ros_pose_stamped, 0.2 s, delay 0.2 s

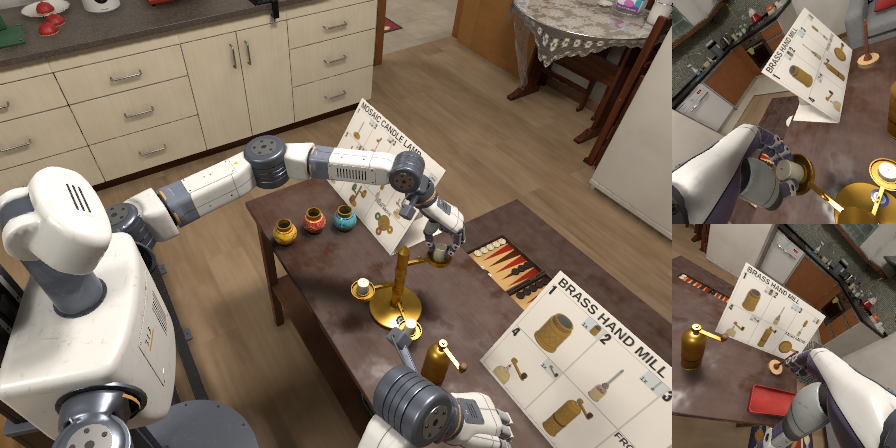R 599 -292 311, 0 0 -100, 100 0 0, 96, tips 15 -12 123, 21 106 124, 4 106 125, -13 107 122, -28 104 102. L 756 140 216, -2 -5 -100, -89 46 -1, 20, tips 16 -29 124, 24 -64 126, 6 -63 125, -10 -43 56, -22 -42 51. Base. Camera 360 -503 1044, 15 68 -72, 98 -21 0
right_pose: {position: {x: 0.5992, y: -0.2920, z: 0.3111}, orientation: {x: -0.707, y: -0.707, z: 0.000, w: 0.000}}
right_gripper: {position: 0.0960}
right_thumb: {thumb_x: 0.0150, thumb_y: -0.0120, thumb_z: 0.1231}
right_index: {index_x: 0.0211, index_y: 0.1057, index_z: 0.1242}
right_middle: {middle_x: 0.0040, middle_y: 0.1063, middle_z: 0.1253}
right_ring: {ring_x: -0.0125, ring_y: 0.1067, ring_z: 0.1216}
right_little: {little_x: -0.0281, little_y: 0.1044, little_z: 0.1022}
left_pose: {position: {x: 0.7560, y: 0.1403, z: 0.2158}, orientation: {x: 0.518, y: -0.855, z: 0.017, w: 0.020}}
left_gripper: {position: 0.0195}
left_thumb: {thumb_x: 0.0161, thumb_y: -0.0292, thumb_z: 0.1241}
left_index: {index_x: 0.0244, index_y: -0.0642, index_z: 0.1257}
left_middle: {middle_x: 0.0058, middle_y: -0.0632, middle_z: 0.1253}
left_ring: {ring_x: -0.0100, ring_y: -0.0433, ring_z: 0.0557}
left_little: {little_x: -0.0218, little_y: -0.0421, little_z: 0.0508}
base: {forward: 0.0000, left: 0.0000, turn_left: 0.000}

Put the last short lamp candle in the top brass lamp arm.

right_pose: {position: {x: 0.5998, y: -0.2910, z: 0.3111}, orientation: {x: -0.707, y: -0.707, z: 0.000, w: 0.000}}
left_pose: {position: {x: 0.7563, y: 0.1425, z: 0.2117}, orientation: {x: 0.519, y: -0.854, z: 0.013, w: 0.020}}
left_gripper: {position: 0.0048}
left_thumb: {thumb_x: 0.0167, thumb_y: -0.0508, thumb_z: 0.1170}
left_index: {index_x: 0.0217, index_y: -0.0496, index_z: 0.1209}
left_middle: {middle_x: 0.0058, middle_y: -0.0536, middle_z: 0.1211}
left_ring: {ring_x: -0.0104, ring_y: -0.0429, ring_z: 0.0557}
left_little: {little_x: -0.0214, little_y: -0.0419, little_z: 0.0511}
base: {forward: 0.0000, left: -0.0001, turn_left: 0.000}
